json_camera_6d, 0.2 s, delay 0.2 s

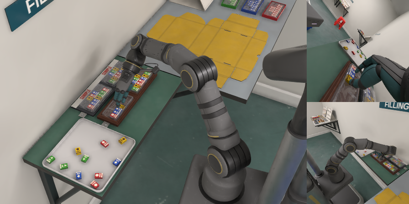R -115 2 1366, -21 79 58, -45 45 -77, 12, tips 13 22 105, 13 57 105, 6 37 62. Base. Camera 1829, 1 -69 -72
{"arm": {"position": [-0.115, 0.002, 1.366], "rotation": [0.869, 0.421, -0.259, -0.448, 0.449, -0.773], "gripper": 0.012, "thumb": [0.013, 0.022, 0.105], "index": [0.013, 0.057, 0.105], "middle": [0.006, 0.037, 0.062]}, "base": [0.000, 0.000, 0.000]}

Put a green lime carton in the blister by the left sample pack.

{"arm": {"position": [-0.142, 0.035, 1.321], "rotation": [0.642, 0.604, -0.473, -0.743, 0.336, -0.579], "gripper": 0.012, "thumb": [0.013, 0.022, 0.105], "index": [0.013, 0.057, 0.105], "middle": [0.006, 0.036, 0.061]}, "base": [0.000, 0.000, 0.000]}
